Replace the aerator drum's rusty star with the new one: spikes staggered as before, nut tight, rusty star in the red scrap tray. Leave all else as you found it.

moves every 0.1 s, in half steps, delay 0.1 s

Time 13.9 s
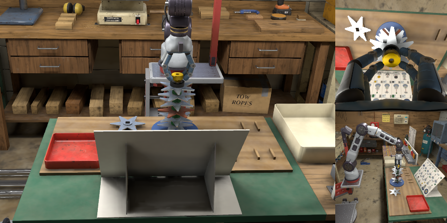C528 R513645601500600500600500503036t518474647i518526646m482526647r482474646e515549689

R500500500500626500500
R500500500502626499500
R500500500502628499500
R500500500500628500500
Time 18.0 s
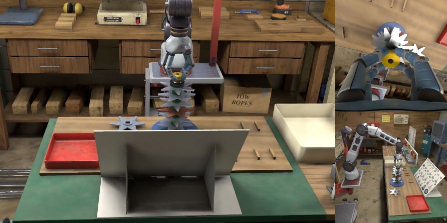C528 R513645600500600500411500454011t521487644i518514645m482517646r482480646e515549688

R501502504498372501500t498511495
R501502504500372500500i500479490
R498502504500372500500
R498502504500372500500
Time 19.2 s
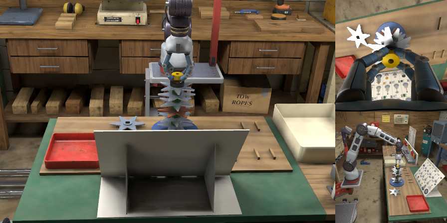C528 R513645601500600500600500503010t521488644i518515645m482518646r482481646e515549689

R497502499500374500500
R499502498501374502500t499509496i500480491m500478490r500524490
R499502498500374500500t499502499i500490496m500487495r500515495
R500502500500392500500t499492501i500504500m500501499r500501499
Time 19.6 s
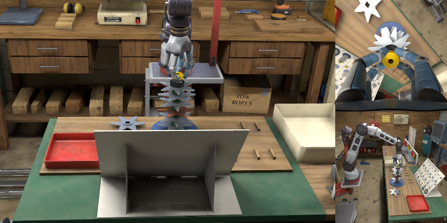C528 R513645601500600500559500580010t521488644i518515645m482518646r482480646e515549689

R500502500500438500500t499487503i500511502m500508501r500494501
R500502500498478501500t498486503i500512502m500509501r500494501
Rt498489502i500512502m500509501r500495501
Rt498497500i500505500m500503500r500497500
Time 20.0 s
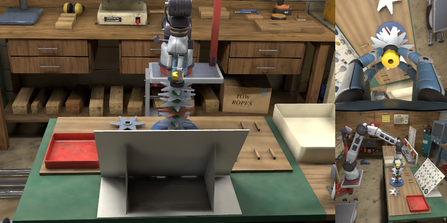C528 R513645601500600500524500597034t520474647i518524647m482525647r482475647e515549689

R502500499500520500500i500501500r500499500
R500500500502564499500t500502500i500498500
R500500500502604499500t500502500r500501500
R500500500500624500500i500499500
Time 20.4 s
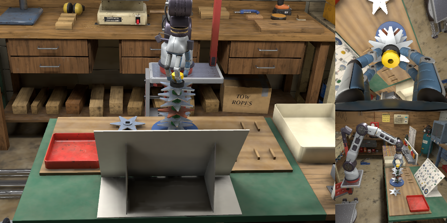C528 R513645601500600500551500586037t518473647i518527647m482527646r482473647e515549689

R500500500500626500500
R500500500502626499500
R499500498502626499500
R500500500500626500500
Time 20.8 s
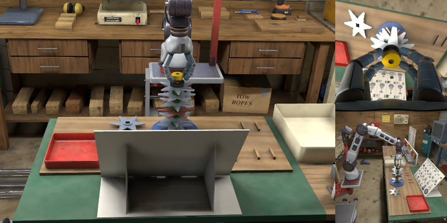C528 R513645601500600500600500503036t518474647i518526647m482527646r482474647e515549689

R500500500500626500500
R500500500502628499500
R500500500502628499500
R500500500500626500500
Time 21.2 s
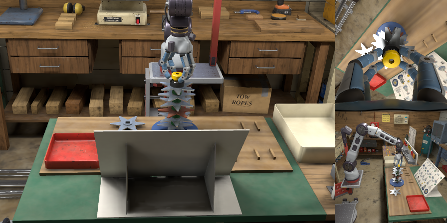C528 R513645600500600500572500431036t518474647i518526647m482527646r482474647e515549689

R500498500500626500500
R500500500500626500500
R500500500500626500500
R500500500500626500500
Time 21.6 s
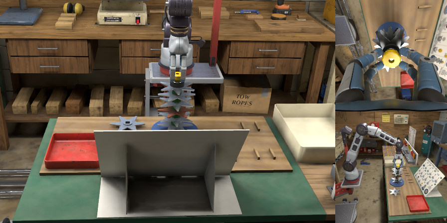C528 R513645601500600500491500400036t518474647i518526647m482527646r482474647e515549689

R500500500499626498500
R500500500499626498500
R500500500502626499500
R500500500502626499500
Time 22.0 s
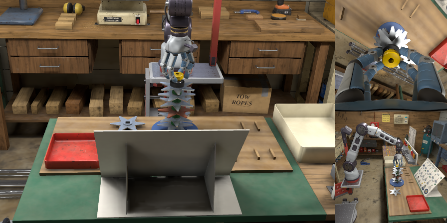C528 R513645601500600500411500455036t518474647i518526647m482527646r482474647e515549689

R500500500500626500500
R500500500500626500500
R500500500500626500500
R500500500500626500500
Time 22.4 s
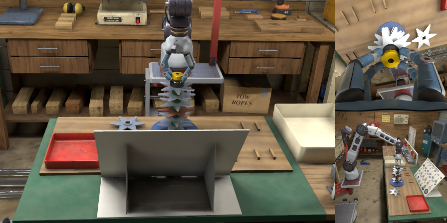C528 R513645600500600500405500531036t518474647i518526647m482527646r482474647e515549689

R501500502500626500500t500504500i500497500m500498501r500503500
R500500500502626499500t500506500i500494500m500494501r500506500
R500500500502608499500t500506500m500491500
R500500500500562500500t500506500i500494500m500494500r500506500
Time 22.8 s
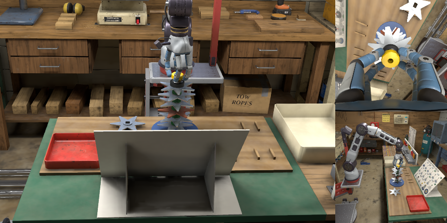C528 R513645601500600500464500593028t518478647i518523647m482524647r482477647e515549689

R500500500500522500500t500500499i500494500m500494500r500506500
R500500500t500510496i500488495m500488495r500513495
Rt500520491i500475488m500474488r500526488
R500500500500480500500t500518493i500478490m500477489r500524489
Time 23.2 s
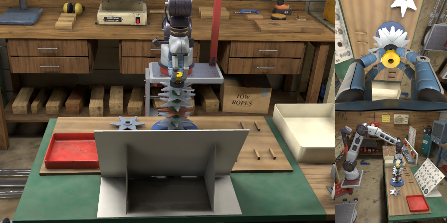C528 R513645600500600500481500598019t518482646i518517646m482517646r482482647e515549689

R500498500500434500500t500515494m500480491r500522490
R500498500498394501500t499512495i500482492m500482492r500520491
R500498500498376501500i500481492m500481492r500521491
R500498500498374501500t499514494i500478490m500479490r500523489
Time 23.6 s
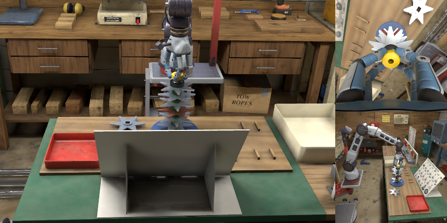C528 R513645600500600500435500576016t519484645i518516646m482516646r482483646e515549689

R500498500500374500500t499516493i500476489m500477489r500525488
R501498502500374500500i500475488m500476488r500526487
R501498502500374500500m500476489
R499498503498372501500
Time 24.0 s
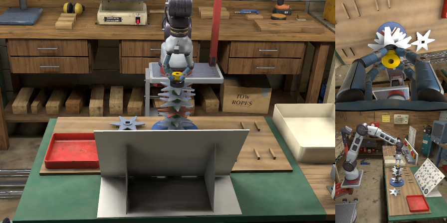C528 R513645600500600500400500497016t519484645i518516646m482516645r482483646e515549689

R499498503500372500500
R499498503500374500500i500476489m500477489r500525488
R500498500500374500500
R499498503498374501500
